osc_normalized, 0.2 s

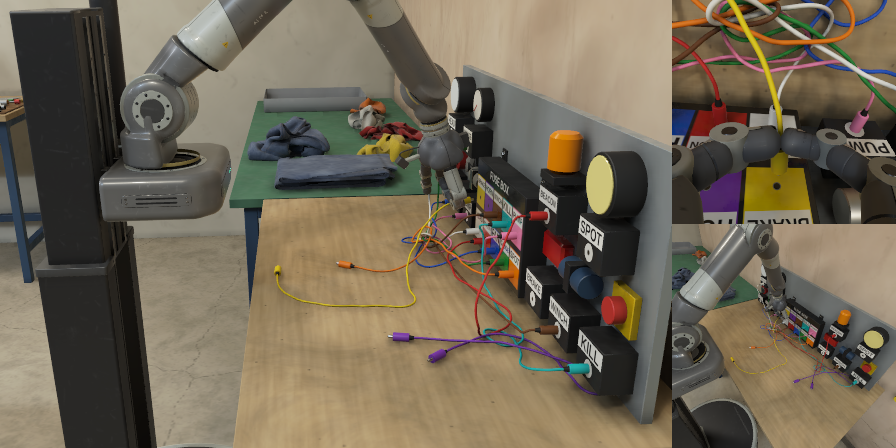R 651 206 120, 29 13 -95, -11 99 10, 0, tips 0 -15 159, 30 109 169, 0 7 161, -30 108 169. Base. Camera 294 -1254 573, 6 95 -32, 100 -7 -1

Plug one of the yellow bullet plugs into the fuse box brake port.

[0.067, -0.001, 0.006, 0.000, 0.000, 0.000, 1.00, 0.000, 0.000, 0.000, 0.000, 0.000, 0.000, 0.000, 0.000, 0.000, 0.000, 0.000, 0.000, 0.000, 0.000, 0.000]
